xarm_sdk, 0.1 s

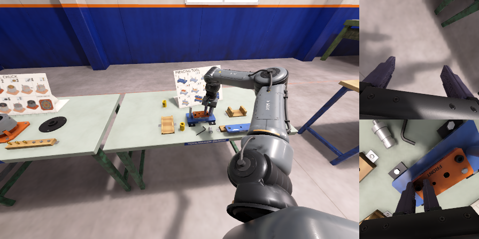R 183 -773 952, 0 0 -100, 100 -9 0, 20. L 503 96 744, 23 -25 -94, -36 -92 16, 94. Base. Head -73 43. Camera 184 -79 1506, 21 -70 -68, -96 -29 0
right.set_servo_cartesian([183.5, -772.8, 951.5, 179.9, -0.1, 85.0])
right.set_gripper_position(177)
left.set_servo_cartesian([503.1, 95.8, 744.4, 170.5, -17.4, -18.4])
left.set_gripper_position(850)
base.move(0.0, 0.0, 0.0)
head.move(-73.2, 43.1)

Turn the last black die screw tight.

right.set_servo_cartesian([183.4, -772.8, 951.6, 179.9, -0.1, 91.5])
right.set_gripper_position(232)
left.set_servo_cartesian([502.9, 95.9, 744.4, 170.5, -17.4, -18.4])
base.move(0.2, 0.1, 0.0)
head.move(-73.1, 43.1)
